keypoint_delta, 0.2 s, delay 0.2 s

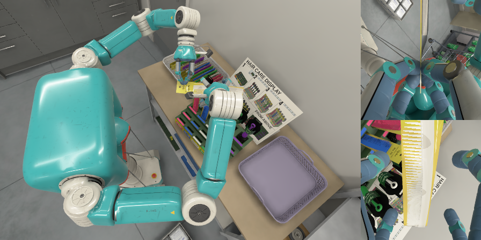R 137 512 387, 6 70 71, 72 -53 46, 88, tips 0 -50 123, 50 0 123, 0 51 123, -50 0 123. L 33 528 442, -2 71 -71, 70 -50 -52, 0, tips 0 6 122, 6 0 122, 0 -6 122, -6 0 123. Base. Camera 981, 3 89 46, 100 -4 0

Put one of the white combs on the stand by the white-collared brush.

R497523523495500500510503497t500500500i501500500m500501500r500500500 L500500500500500500500500500t499481486i471498475m498525480r528498477 B500500500
